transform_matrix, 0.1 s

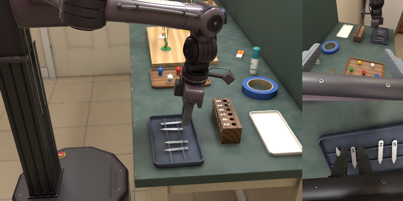R 441 -405 45, -14 1 -99, -6 -100 0, 16. L 480 83 314, 25 -92 -29, -97 -24 -9, 110. Camera 308 -1204 615, 4 84 -53, 100 -6 -2
right matrix: 0.988 -0.064 -0.142 0.441 -0.064 -0.998 0.006 -0.405 -0.142 0.003 -0.990 0.045; gripper: 0.016
left matrix: -0.010 -0.967 0.255 0.480 -0.301 -0.240 -0.923 0.083 0.954 -0.085 -0.288 0.314; gripper: 0.110

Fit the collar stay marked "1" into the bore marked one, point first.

right matrix: 0.988 -0.061 -0.141 0.439 -0.060 -0.998 0.006 -0.404 -0.141 0.002 -0.990 0.031
left matrix: -0.010 -0.967 0.255 0.480 -0.300 -0.240 -0.923 0.083 0.954 -0.086 -0.288 0.314
